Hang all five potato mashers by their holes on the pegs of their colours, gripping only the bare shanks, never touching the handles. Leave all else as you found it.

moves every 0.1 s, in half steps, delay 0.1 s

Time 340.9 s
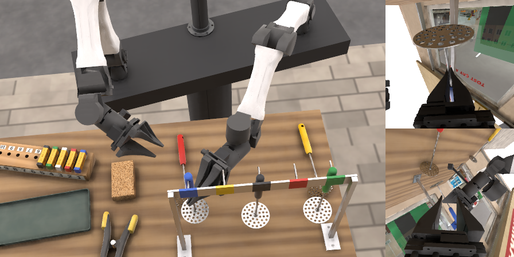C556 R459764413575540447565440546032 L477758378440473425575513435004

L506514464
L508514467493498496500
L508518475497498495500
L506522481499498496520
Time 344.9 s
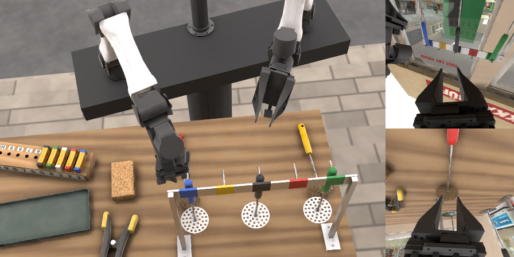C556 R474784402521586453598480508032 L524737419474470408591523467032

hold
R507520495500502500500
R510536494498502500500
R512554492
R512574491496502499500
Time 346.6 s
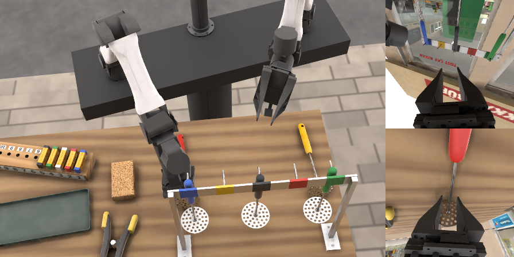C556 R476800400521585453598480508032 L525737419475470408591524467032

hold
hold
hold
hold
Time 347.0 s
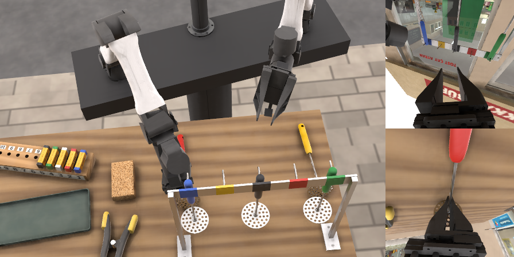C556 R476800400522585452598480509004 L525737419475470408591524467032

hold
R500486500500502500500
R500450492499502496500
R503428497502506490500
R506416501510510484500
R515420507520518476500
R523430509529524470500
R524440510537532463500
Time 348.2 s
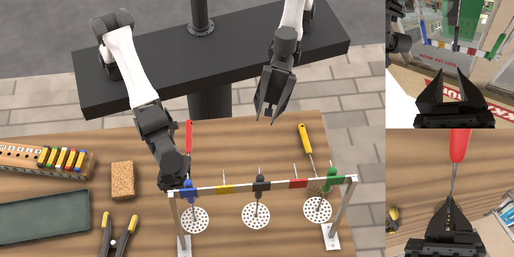C556 R478789401529588463593465491004 L525737419475470408591524467032

R532466524555540463500
R530466523557540466500
R530462521557540466500
R529458517557542466500
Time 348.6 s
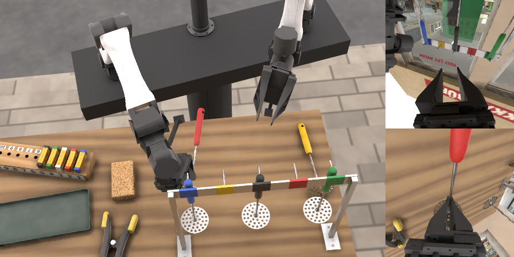C556 R481784403537589474585456471004 L525737419475470408591524467032

R529456517557542468500
R529456517558542468500
R529456515558542470500
R530456513560542471500
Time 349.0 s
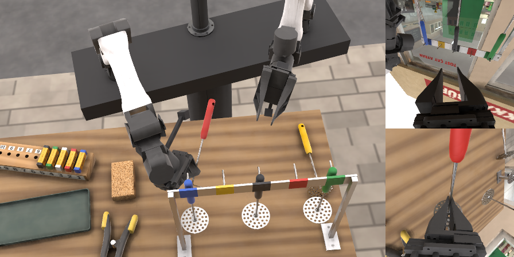C556 R484779404544588485574455450004 L525737419475470408591524467032

R530456513560542471500
R530456511560542472500
R531454509560542472500 L509480506497496505500
R529454507562540473500 L502488500504488509500
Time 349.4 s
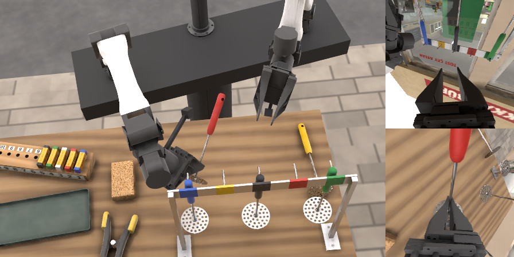C556 R487774405552585496560460430004 L525737419475470408591524467032

R530452505561540475500 L491498496513480513500
R528452504561540475500 L472524498523470515500
R528452504563540475500 L446548502533462518500
R527452506563540477500 L416552510532456524500
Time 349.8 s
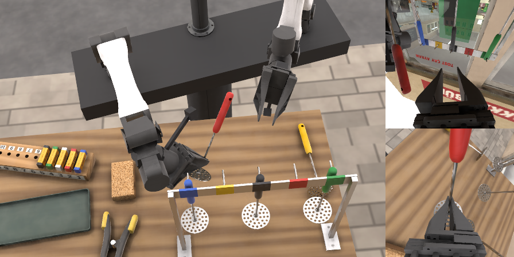C556 R490770406559581505545472415004 L524738419480472406592527472032

R527452506563538477500 L395550511528452531500
R531454507560534481500 L383546502518452537500
R534456512553530481500 L383540492512456540500
R532456511543522483500 L400528481505464534500
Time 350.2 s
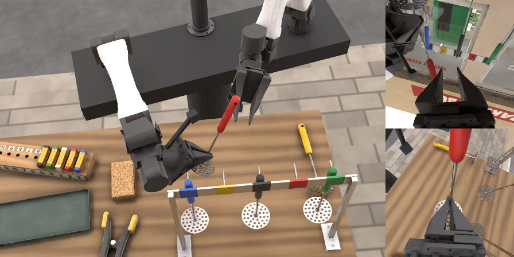C556 R493765407565574513531490405004 L508741422494479402591540486032

R528458511 L423516476500472527500
R523464507519510488500 L453506479498480520500
R519468506
hold
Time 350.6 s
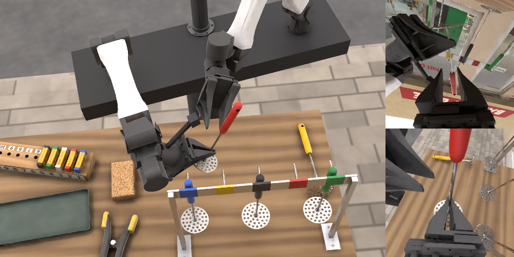C556 R495762409570570518522503403004 L494744420507481402587550497032

hold
L506510481502494498500
L509520467506492493500
L511522449508490492500
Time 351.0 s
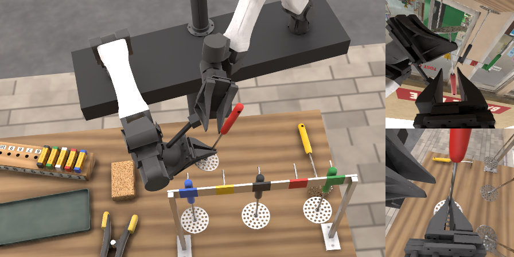C556 R496761409570569519521505402004 L494745419511482402586551500032

L513524435509488490500
L512522427508492492500
L508520430505496495500
L503518441
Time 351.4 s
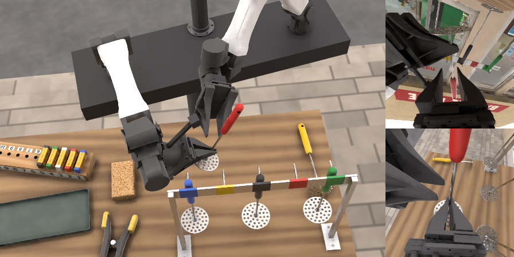C556 R496761409570569519521506402004 L495744413514482403586551503032

L498516456
L494516470502504498500
L492516480
hold
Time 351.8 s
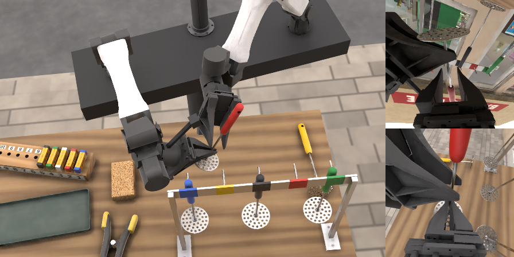C556 R496761409570569519521506402004 L496744407515482403586550504032

hold
L494514488
L496512489502502498468
hold
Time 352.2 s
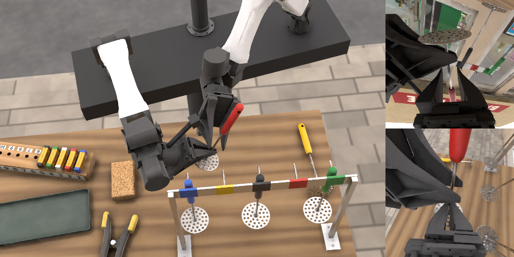C556 R496761409570569519521506402004 L496745406514482403586550503032

hold
hold
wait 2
R510480502501500494516 L496504489502500502500
R510484502501500494520 L496498489499500504500
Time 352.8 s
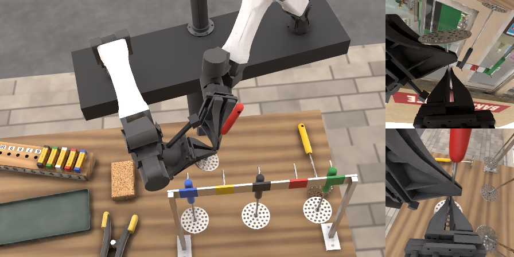C556 R496761409570569519521506402004 L496745406514482403586550503004

L496496489
R506488501501500496500 L496492489
R490496500502498498500
R472502496504496501500
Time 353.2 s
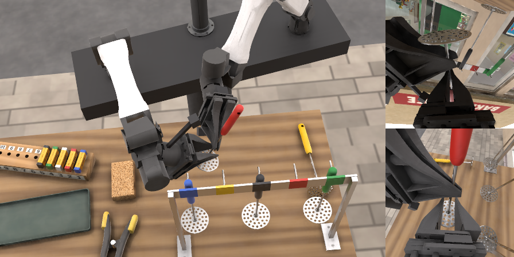C556 R496761409571568519521506402024 L496745406514483403586550504004

R448500492501494504500
R429492486494492507500 L500494492498500502500
R414474483480488508500 L514490493499502496500
R407458485467484511508 L532484495503500488500
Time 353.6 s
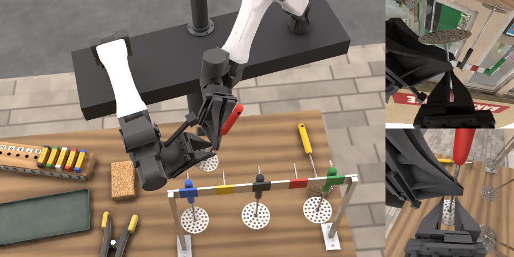C556 R493760408570569520522506403024 L496745406514483403586550504004

R410460492454478512500 L560488487507500479500
R418466500443474516500 L590496482511498470500
R435472516436472518500 L620494476511498461500
R456474529432472521500 L636490469509500459500
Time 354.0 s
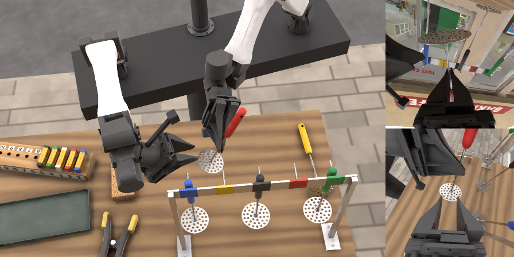C556 R482757405567573515526496404032 L500747405514485402589545505004

R493484539435478524500 L641504464504504456500
R533490534438484527500 L634526461502508453500
R576480517437486523500 L620550458504514454500
R612466503440486519500 L602560456504516456500
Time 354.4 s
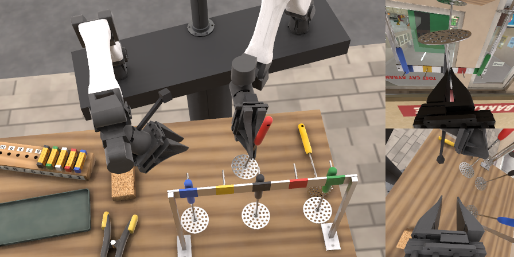C556 R478754411560580503536476410032 L520749400515488402595530511004

R615472491452488514500 L577550450502516466500
R598486485467492509500 L552544444
R564492480478498505500 L528540449502512482500
L511522451500508490500
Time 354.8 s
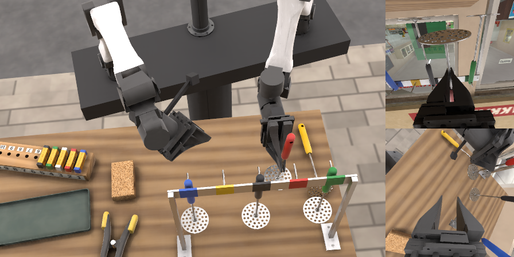C556 R492752415555583492547462420032 L535758394510490401599513509004

L499496459
L495484468
hold
L496496483
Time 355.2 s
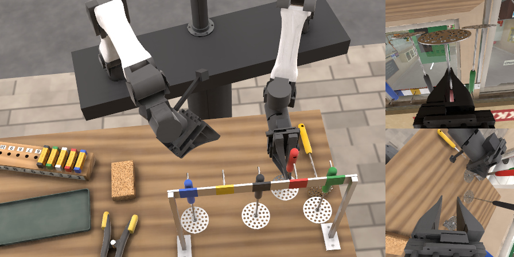C556 R496751414554583488548458423032 L537761389508491401599510507004

hold
R505506485498502502500
hold
hold
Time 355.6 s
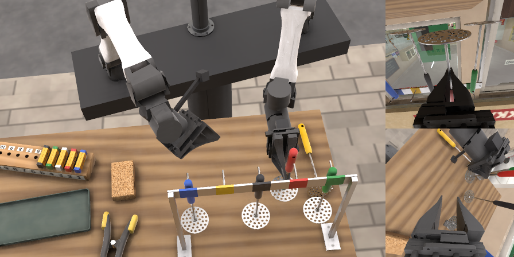C556 R496751414554583488548458423032 L536760388507491401599510506004

L499498485
L498500481
L498502475
L499504469
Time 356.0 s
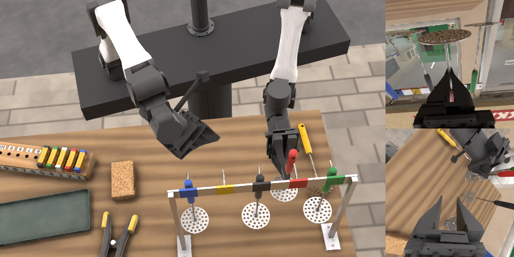C556 R496751413554584488548458423032 L536761388507491401599510506004

L500506465
L502506464
L505506460
L505506458
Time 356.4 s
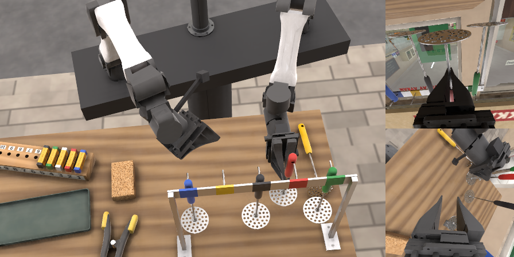C556 R496751413554584488548458423032 L536761385507490401599510506004

L505504458498500498500
L504502462
hold
hold
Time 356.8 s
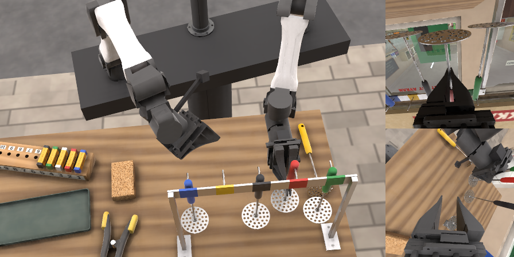C556 R496751413554584488548458423032 L537761381507490401599510506004

hold
L503502488
L503500488498500498500
L504490484492500498500
L503480478486500499500
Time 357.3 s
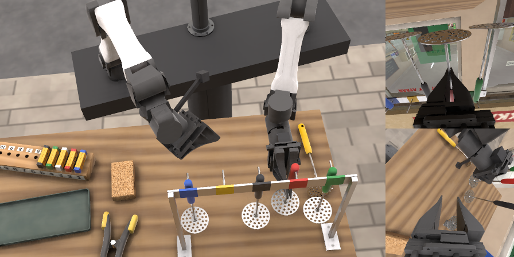C556 R496751413554584488548458423032 L536761380507490401599510506004

L503478468484500500500
L505478460482500500500
L505478458480500499500
L506480464
